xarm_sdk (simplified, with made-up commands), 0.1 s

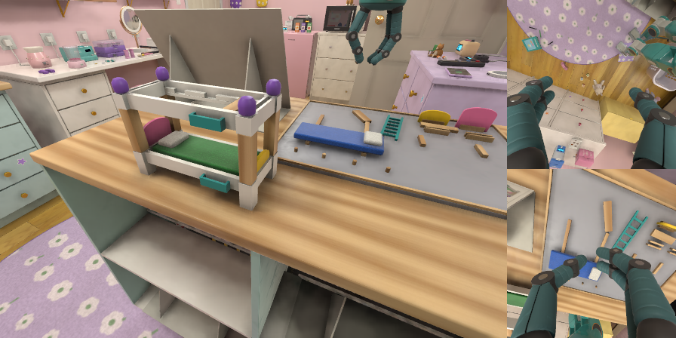R 378 -650 976, 1 1 -100, -75 -66 -1, 13, tips 0 -15 146, 12 15 147, -12 15 146. L 300 389 1097, 0 0 -100, -76 -65 0, 112, tips 0 66 145, 12 -64 147, -12 -64 147. Base. Head -46 35. Camera 170 -63 1057, 57 -59 -57, -72 -70 0
right.set_servo_cartesian([378.0, -649.8, 975.8, -179.4, 0.1, -48.8])
right.set_gripper_position(89)
right.move_thumb(0.0, -15.5, 145.6)
right.move_index(11.5, 14.8, 146.7)
right.move_middle(-11.5, 14.9, 146.4)
left.set_servo_cartesian([300.3, 389.2, 1096.8, 180.0, -0.1, -49.7])
left.set_gripper_position(758)
left.move_thumb(0.0, 65.6, 145.3)
left.move_index(11.5, -63.9, 146.8)
left.move_middle(-11.5, -64.0, 146.8)
base.move(0.0, 0.0, 0.0)
head.move(-45.7, 35.1)

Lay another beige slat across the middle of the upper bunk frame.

right.set_servo_cartesian([374.6, -696.5, 934.8, -179.9, -0.5, -45.8])
right.set_gripper_position(92)
right.move_thumb(0.0, -15.7, 145.7)
right.move_index(11.5, 15.0, 146.8)
right.move_middle(-11.5, 15.2, 146.5)
left.set_servo_cartesian([300.4, 389.2, 1097.0, 180.0, 0.0, -49.7])
left.set_gripper_position(760)
left.move_index(11.5, -64.7, 146.7)
left.move_middle(-11.5, -64.8, 146.6)
base.move(0.1, 0.0, 0.0)
